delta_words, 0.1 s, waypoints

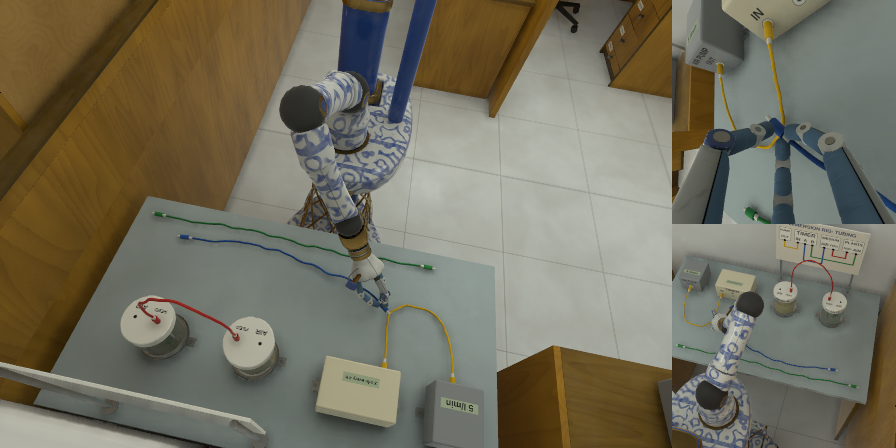R 195 1044 392, 41 71 -58, -41 71 58, 11, tips 0 -21 146, 10 3 147, -9 3 146. Base. Camera 1102, 6 85 52, 100 -7 0

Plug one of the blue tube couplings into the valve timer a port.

R left 20 near 50 tipaway 1 cw 27 tipleft 1 close 11t500500500i489500496m511497494 B500500500
